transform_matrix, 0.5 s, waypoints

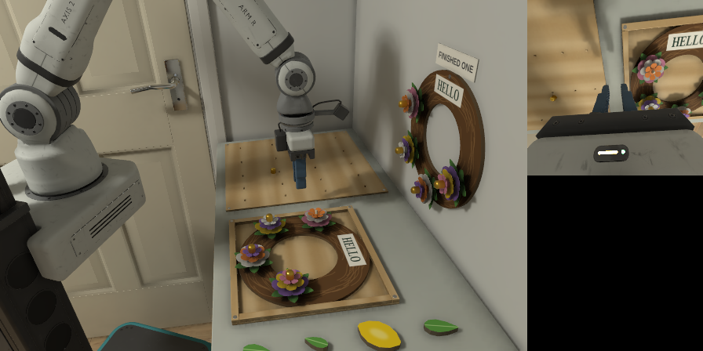R 219 -464 73, -1 -1 -100, -91 -41 1, 21. Base. Camera -473 -663 499, 81 33 -50, 33 -94 -8
matrix: 0.415 -0.910 -0.005 0.219 -0.910 -0.415 -0.010 -0.464 0.007 0.009 -1.000 0.073; gripper: 0.021
base: 0.000 0.000 0.000

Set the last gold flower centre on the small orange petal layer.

matrix: 0.416 -0.909 -0.001 0.346 -0.909 -0.416 -0.009 -0.363 0.007 0.004 -1.000 0.055
